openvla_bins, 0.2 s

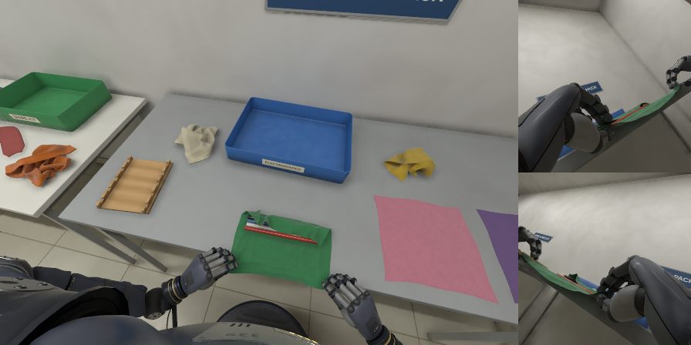R 184 308 563, -57 -35 75, -23 -81 -55, 0, tips 16 45 121, 21 58 124, 4 58 124, -13 57 122, -28 59 109. L -76 266 596, 82 -11 56, -33 70 63, 8, tips 16 -37 123, 21 -59 124, 4 -60 125, -13 -57 122, -28 -59 109. Base. Head 10 52. Camera 641, 0 -61 -79

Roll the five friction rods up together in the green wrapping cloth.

128 128 128 128 128 128 11 128 126 129 128 129 129 128 129 129 128 127 128 128 127 128 128 128 128 128 128 128 11 128 124 128 128 130 128 128 129 128 128 130 128 128 130 128 128 128 128 128 128
